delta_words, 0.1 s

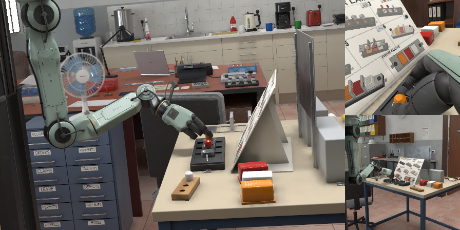R 81 487 2018, 71 68 20, 27 0 -96, 7, tips 19 38 148, 21 76 150, 8 54 76, -13 51 67. Base. Camera 557, -2 20 98, 100 9 0

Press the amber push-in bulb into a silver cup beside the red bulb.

R left 1 down 2 tipaway 0 close 7t501513496i502486496m500500501r500500500 B500500500
